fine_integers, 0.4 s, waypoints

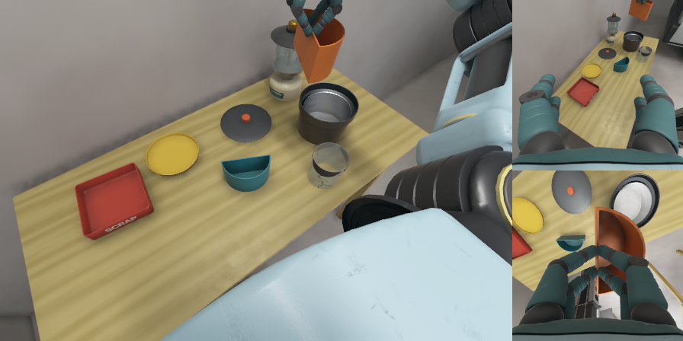R 445 -401 397, 0 1 -100, -44 -90 -1, 0, tips 19 -6 130, 19 7 131, -19 6 131, -19 -7 131. L 350 279 450, 45 -76 -47, -87 -49 -5, 112, tips 19 66 131, 19 -66 131, -19 -66 131, -19 66 131. Base. Head -35 58. Camera 109 -40 634, 43 -30 -85, -57 -82 0
44495,-40131,39677,-30494,7156,95,0,1871,-607,12954,1857,660,13052,-1857,620,13097,-1857,-652,13065,34968,27916,44964,20080,-12124,12432,11170,1856,6612,13103,1857,-6614,13101,-1857,-6614,13101,-1857,6616,13100,0,0,0,-6102,10107

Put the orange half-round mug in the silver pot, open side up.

46443,-50770,35518,-31305,2763,24,0,1871,993,12054,1857,-2244,11118,-1857,-2379,10998,-1857,2321,11049,34961,27896,44977,20083,-12127,12426,11170,1856,6612,13103,1857,-6616,13100,-1857,-6616,13100,-1857,6616,13100,-2,2,1,-6095,10106
